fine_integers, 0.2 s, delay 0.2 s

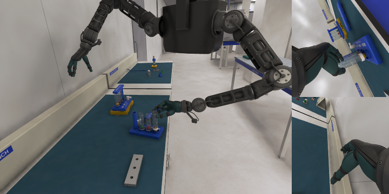R 505 -427 326, 0 0 -100, 100 0 0, 96, tips 15 -12 123, 21 106 124, 4 106 125, -13 107 122. L 385 16 124, 87 -44 -21, 45 89 -1, 24, tips 15 -27 124, 24 -65 125, 7 -66 125, -10 -40 57. Base. Camera 1010 503 555, -69 -61 -38, -64 76 -5
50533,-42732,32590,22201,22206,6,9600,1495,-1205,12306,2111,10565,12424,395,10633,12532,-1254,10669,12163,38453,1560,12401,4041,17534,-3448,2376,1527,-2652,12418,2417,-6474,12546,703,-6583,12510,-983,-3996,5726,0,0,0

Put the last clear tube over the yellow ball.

50528,-42727,32585,22202,22207,6,9600,1492,-1200,12307,2112,10562,12425,393,10631,12533,-1256,10666,12164,38441,1583,10660,4021,17521,-3447,864,1643,-3745,12142,2313,-5833,12363,632,-6179,12353,-1063,-4045,5707,-5,-1,3
